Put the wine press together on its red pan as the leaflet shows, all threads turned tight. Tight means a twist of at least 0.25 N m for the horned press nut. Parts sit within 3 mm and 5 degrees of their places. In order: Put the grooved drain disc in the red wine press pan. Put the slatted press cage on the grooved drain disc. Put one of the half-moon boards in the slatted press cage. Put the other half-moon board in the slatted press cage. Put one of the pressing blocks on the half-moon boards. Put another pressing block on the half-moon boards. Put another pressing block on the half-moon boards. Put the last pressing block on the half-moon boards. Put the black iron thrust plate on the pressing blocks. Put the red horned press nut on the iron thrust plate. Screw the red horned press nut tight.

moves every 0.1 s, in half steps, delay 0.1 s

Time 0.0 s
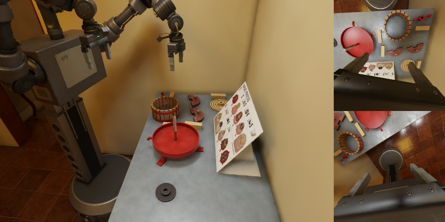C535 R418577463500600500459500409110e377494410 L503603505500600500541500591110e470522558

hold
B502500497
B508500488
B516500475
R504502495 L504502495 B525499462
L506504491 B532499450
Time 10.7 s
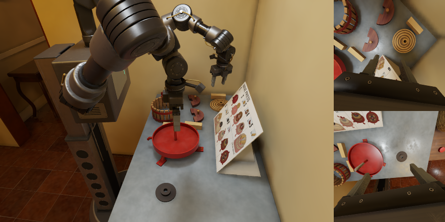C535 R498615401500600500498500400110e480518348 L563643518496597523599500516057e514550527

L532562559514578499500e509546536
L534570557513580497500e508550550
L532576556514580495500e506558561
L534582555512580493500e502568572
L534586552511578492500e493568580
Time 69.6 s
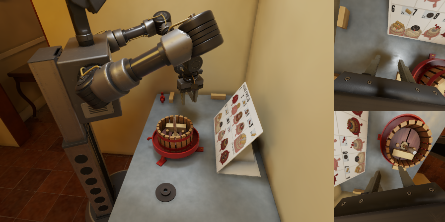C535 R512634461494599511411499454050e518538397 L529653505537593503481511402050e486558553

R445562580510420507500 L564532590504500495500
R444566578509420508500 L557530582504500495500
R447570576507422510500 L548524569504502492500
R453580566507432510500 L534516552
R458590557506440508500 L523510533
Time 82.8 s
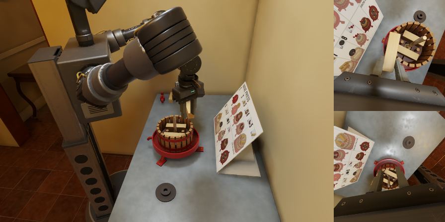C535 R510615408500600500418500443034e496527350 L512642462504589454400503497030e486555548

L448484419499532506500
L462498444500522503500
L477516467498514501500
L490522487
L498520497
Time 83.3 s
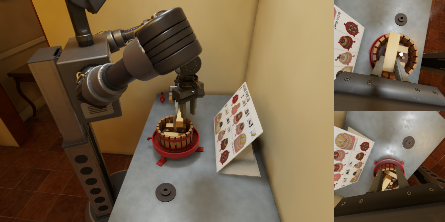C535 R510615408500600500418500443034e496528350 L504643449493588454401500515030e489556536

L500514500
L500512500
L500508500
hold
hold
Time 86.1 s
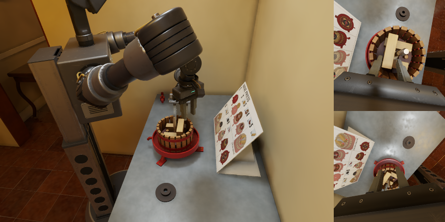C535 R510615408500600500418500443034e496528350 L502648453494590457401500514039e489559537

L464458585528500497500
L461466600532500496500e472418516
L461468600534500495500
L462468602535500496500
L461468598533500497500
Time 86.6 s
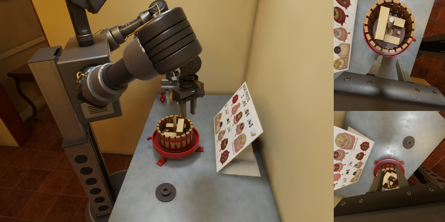C535 R510615408500600500418500443034e496528350 L493639475498598481401500514039e482539542

L466472587530500497500
L472476572525500496500
L480484550517500499500
L489490531510500500500
L494496515506500501500
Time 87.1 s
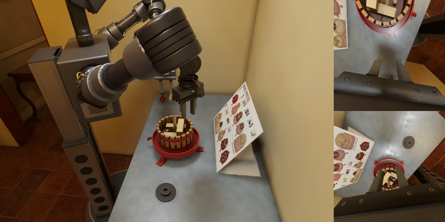C535 R510615408500600500418500443034e496528350 L487634491500600499401500514039e477530543

hold
hold
hold
B498500503
B490500513
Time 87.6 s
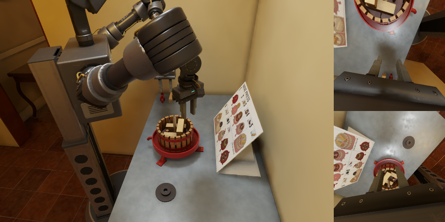C535 R510615408500600500418500443034e496528350 L486633492499600500401499513039e477529543

B480500528
R494496502 L494498502 B469499544
B460498557
R492496503 B452497567
R497498502 B447496573
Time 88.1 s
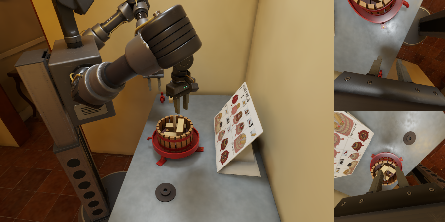C535 R500615422500600500428500430034e496527362 L463634500499600500400499497039e446529549

L497498500 B445496576
B443496576
B444496574
B448496569
B455497561
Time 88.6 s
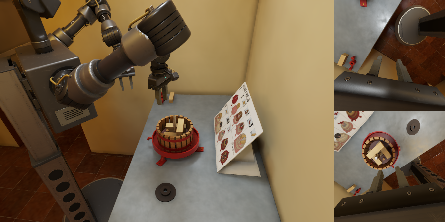C535 R479615439500600500450500414034e492527381 L423633505500600500404500470039e393529548

L503502500 B464498548
B473499535
R507504500 B483499522
L507500500 B493499508
R502502499 B499499494
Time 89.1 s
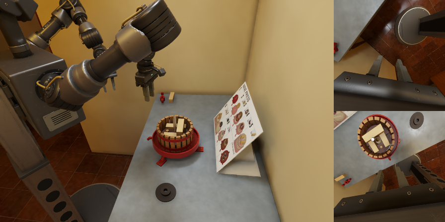C535 R469615444500600500460500408034e488527388 L405633503500600500409500460039e371529542

R503502500 B501499482
B501499471
R501500494 B500499461
L499500496 B500499450
R499498496500502500500 B500499441
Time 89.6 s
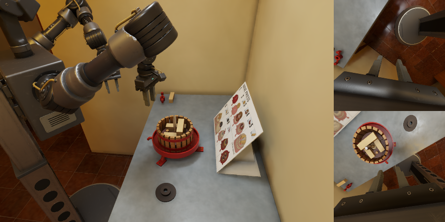C535 R471615428500600500448500415034e483528372 L416633495500600500404500473039e384529539

B500499433
L502500499 B500499428
R499500498 B500499423
B500499420
B499499417
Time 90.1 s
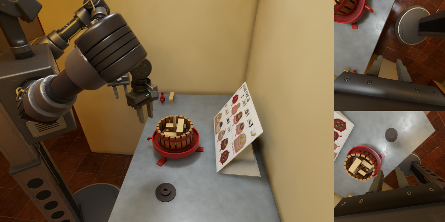C535 R468615398500600500428500431034e464528339 L431634477499600500400499496039e413530526

L499498498500502500500 B499499417
B499499419
L500500500 B500499422
B500499427
B500499434
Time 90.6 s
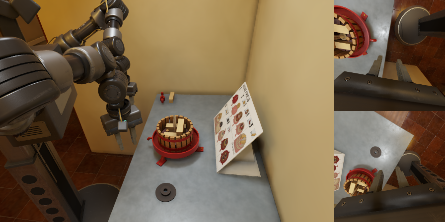C535 R454615365500600500411500454034e434528309 L441633451499600500403499526039e438530503

L500500503 B499499442
B499499449
R500500503 B499499459
B499499469
R502500503 L500500503 B499499481
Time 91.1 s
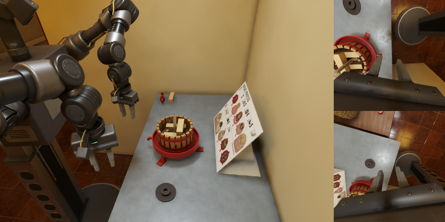C535 R442615348500600500405500470034e412528297 L444633435499600500409499542039e449530487

B500499491
R501498504 L501500504499498498500
R501498504500498500500
R501500502
hold
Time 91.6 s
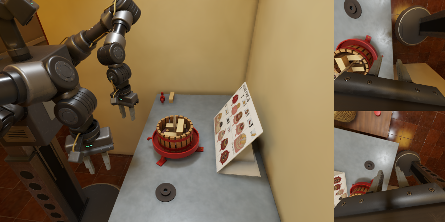C535 R441615347500600500404500471034e410528296 L444634434500600500410500543039e450529486

hold
hold
hold
hold
L504504515500490500511 B500500500
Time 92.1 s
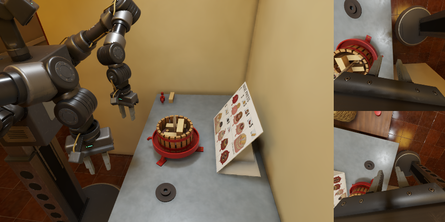C535 R441615347500600500404500471034e410528296 L444634434500600500410500543039e450529486

L511510532498476501500
L522520559496456501500
L532528581496438501500
L536532596496428501500
L539532601494422499500e501530610
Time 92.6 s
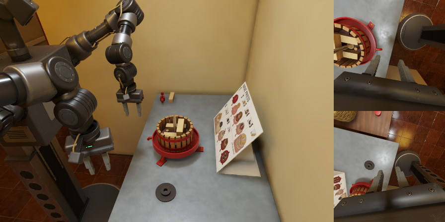C535 R441615347500600500404500471034e410528296 L450639449500600497400500504050e453535503

L538532602494422499500e492530612
L539532601494420499500e485532609
L539534601496422498500e482536605
L542534604495422496500
L542532604496422495500e472554605
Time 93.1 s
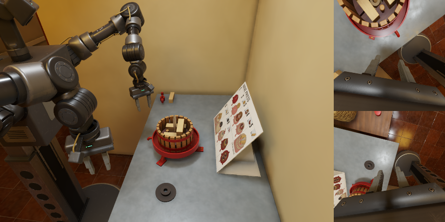C535 R441615347500600500404500471034e410528296 L459647475504600494421500439050e449544530

L540532602496422495500e466558601
L540534602498422494500e465566592
L540534602498422494500e461556580
L539532604499424496500
L540532605501422494500
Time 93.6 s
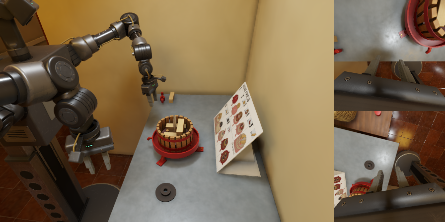C535 R441615347500600500404500471034e410528296 L469656501512599496477499403050e439558553

L542532604501422494500e464546552
L539534604501422494500
L538534606502422493500
L540532605502422493500
L540532605505422494500
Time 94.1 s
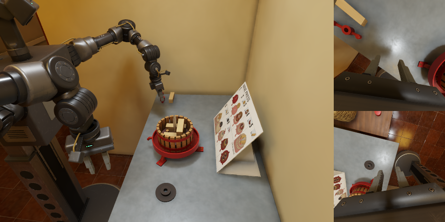C535 R441615347500600500404500471034e410528296 L479664528515599507544500410050e432568562

L539532604504422495500
L539532604505422496500
L537532605505424496500
L536532603508424497500e521522481
L532530591508430497500e529522473
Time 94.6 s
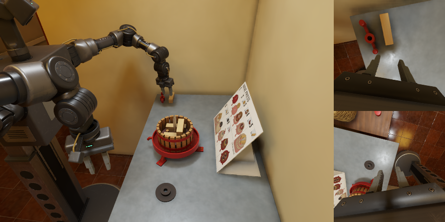C535 R441615347500600500404500471034e410528296 L487672555509598519591500458050e433574562

L528530569505446496500
L518532544503466498500
L509530521502484499500
L505522506
L502516499
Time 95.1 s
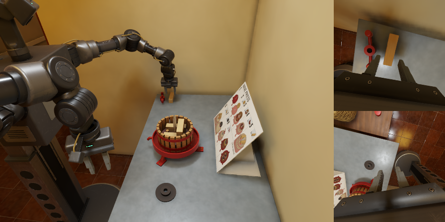C535 R441615347500600500404500471034e410528296 L491680566503597524599500485050e438580557

L500512497
L499508498
hold
hold
hold
L501508502
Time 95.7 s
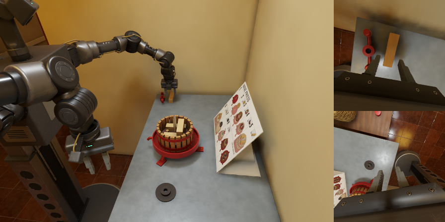C535 R441615347500600500404500471034e410528296 L491682565504597524599500485050e438581557

L501520502
L501534502
L500540500
L500536500
L500524500
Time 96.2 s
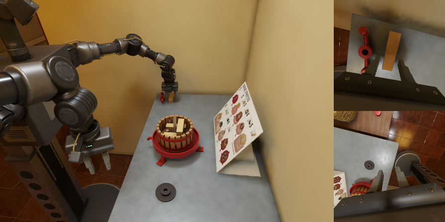C535 R441615347500600500404500471034e410528296 L491689566503597524599500485050e439587555

L500510500
hold
hold
L500498500500500500460
L500498500500500500460
L500500500500500500460
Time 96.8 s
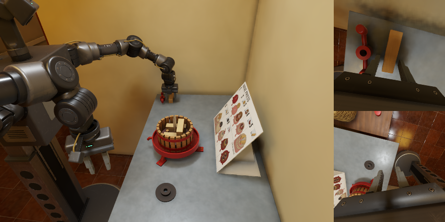C535 R441615347500600500404500471034e410528296 L491690566504597524599500485050e439587554

L500500500500500500460
L500500500500500500467
hold
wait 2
R508512507501498502530 L499484498
R518528514503494500500 L500468493500506500500
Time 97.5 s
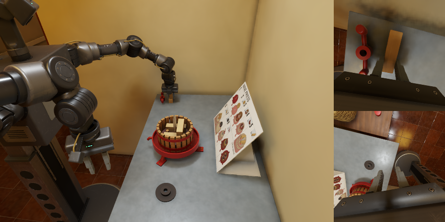C535 R441615347500600500404500471034e411528296 L491690566504597524599500485029e439587555

R535552526506488501500 L503448468500526500500
R549572535507484502500 L501438439501548502500
R557586542510480503500 L503434415501566502500
R560590545510480503500e574552537 L502438403500576500500
R560590545510480503500 L502442400500580500500e492468509
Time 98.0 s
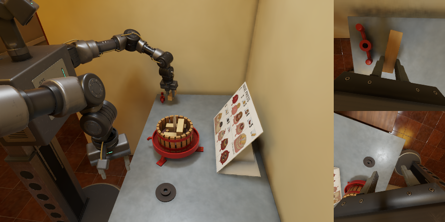C535 R451631355497600505409499459064e427539303 L492677553512597522587500451029e436576559

R561590547510480503500 L500442397500582500500e495468504
R561590547510480503500 L500444397498582501500
R560590545510480503500 L500442397498580501500
R560590545508480504500 L500442394498580501500
R560590545509478506500 L500442394500580500500
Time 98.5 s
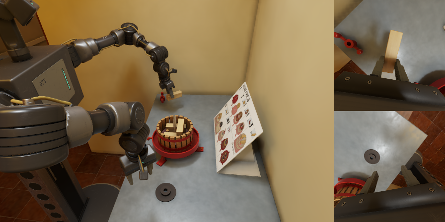C535 R466654367491599512417500444064e444555316 L492662527523597509534500406029e436568558

R560588545509480506500 L500444397500580500500
R558590544508480504500 L498442396500582500500e518460471
R552584538507482502500 L496440395498580501500e520456464
R544574532507484502500 L494440394500580503500e522456460
R527556519 L494442396498580501500e523460455
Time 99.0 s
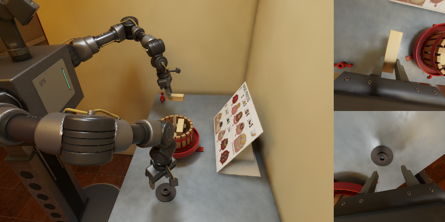C535 R480675378484597516428500430064e454572333 L492648501523597492466500406029e441558550

R513540510 L494442396500582500500
R504526502 L494444399500580500500
R500516500 L494446396500580500500
R499508498500500500500 L494456396498580501500
L494470399500580500500
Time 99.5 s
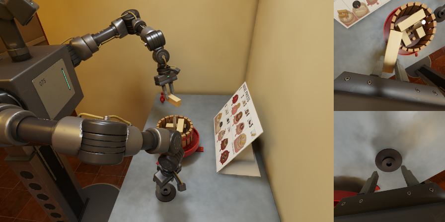C535 R482684380483597517430500429064e455577336 L491634475512597479413500451029e448549535

L492484400500580500500
L493498405500578500500
L495528428498560501500
L496556452498538501500e522524450
L498562481500518500500
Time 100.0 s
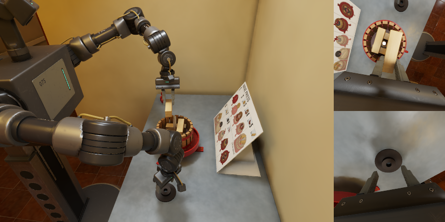C535 R482684379483597517430500429064e455578336 L490635453497597477401499511029e456549516

L499550496499506498500
L498532501
L498522501
L500514500
L500512500
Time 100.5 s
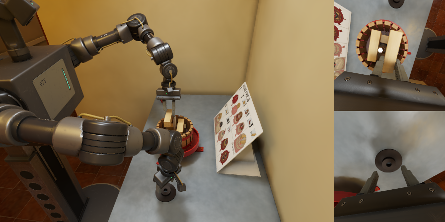C535 R482684380483597517430500429064e455577336 L490645452496597476401500515029e458554515

hold
hold
hold
hold
R500500500
hold
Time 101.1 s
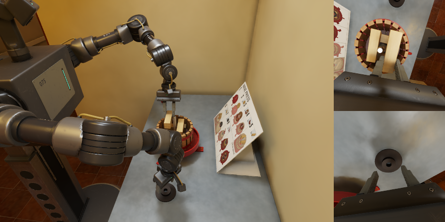C535 R482684380483597517430500429064e455578336 L490646452496597476401500515029e458554515

hold
R499500498
hold
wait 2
L499516498
L499534498
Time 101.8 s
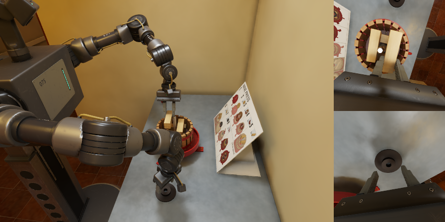C535 R482684379483597517430500429064e455578336 L490647452496597476401500515029e458555515

L499548498
L502550499
L500540500
L500526500
L498512501
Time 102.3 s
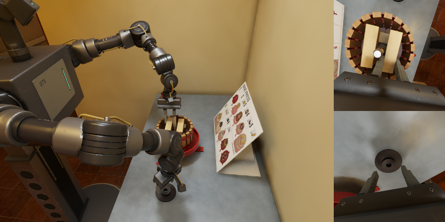C535 R482684379483597517430500429064e455578336 L490658451496597476401500515029e460562514

hold
hold
L500502500500500500510
hold
hold
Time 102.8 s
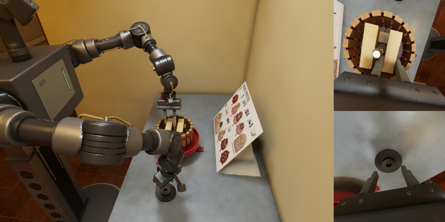C535 R482684379483597517430500429064e455578336 L490658451496597476401500515039e460563514

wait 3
R500508500500498500500 L500482500
R500520500 L499466506
R499534498 L498452527502496499500
R499540498 L494454555503492500517
R500534500 L490470586506488501500
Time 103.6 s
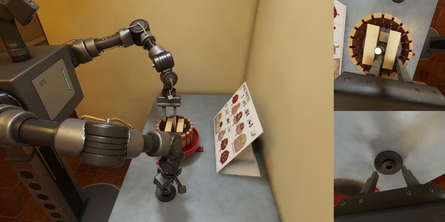C535 R482689379482597517430500428064e455582338 L489652454497597477401501514039e457557519

R501522502500500500460 L489494607507486500500
R501510502500500500460 L489512617507484500500
R500504500500500500460 L488520620507484500500
R500500500499500498460 L487524615506484501500e465504572
R499500498499500498460 L488528613507484500500
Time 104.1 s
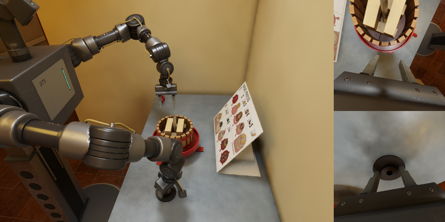C535 R483693379482597517431500428043e455584339 L486652482500598482400500501056e449557539

R500500500500500500490 L488528613507484500500e461520570
R500500500500500500490 L487530611508484501500e461534568
R500500500500500500490 L489526601506486501500
L491524587506488501500
L493516563506490501500
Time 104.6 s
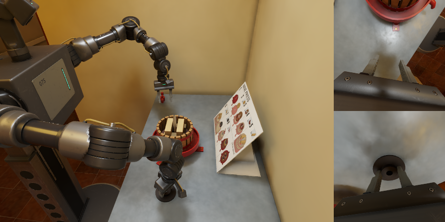C535 R482693379483597516431500428043e455584339 L483659508502599487401500488056e439562554

L495510539
L499504518
L500502507
hold
hold
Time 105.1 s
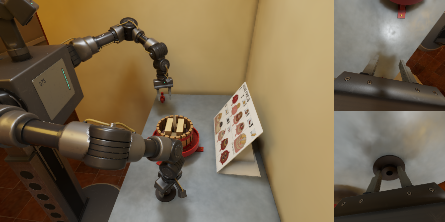C535 R482693379483597517431500428043e455584339 L482661516502599489401500484056e437563556

hold
R498484501 L498502514500496500500
R501464504500502500500 L497508532503494500500e486514518
R506434521502506499500 L492516562503492500500e473526533
R508412540502510499500 L488522587506488501500e466526538
R510400556500512500500 L484526605506486501500e464518535
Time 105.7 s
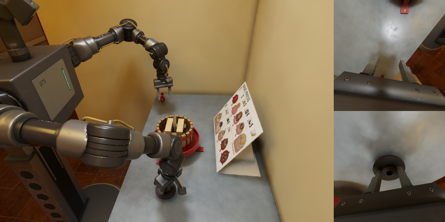C535 R483685381483597518429500430043e455577338 L481663524502600491402500480056e432567562

R512402562498514501500 L485528609506486501500e466516531
R514402565500516500500 L488528610506484501500e463530534
R514402565500518500500 L488528610507484502500
R513406566501518502500 L487530608507484502500
R512406569501518502500 L487528605507486502500
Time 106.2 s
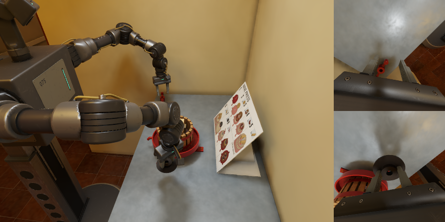C535 R486660397486597519420500440043e456563345 L478670551501600496406500467056e424573569

R516412573500518500500 L488528593506488501500
R516418581500520500500 L490528573506490501500
R518426589500522500500 L494528545
R519434594500524500500 L497528520503496500500
R521446600502526499500 L501522504
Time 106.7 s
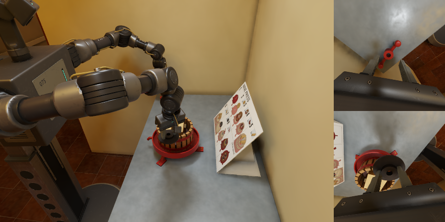C535 R490640417489597521410500456043e455553360 L475677570500600499409500459056e422577570

R522454604502528499500 L500516500
R520468603500526500500
R519478594500524500500
R514500567502518499500
R508516537502510499500
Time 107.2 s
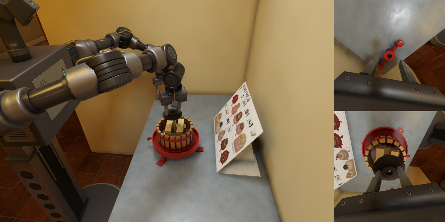C535 R495631442494597523403499477043e453554384 L475680570500600500409500459056e423578570

R504522512
R501518502
R500514497
R499512498
hold
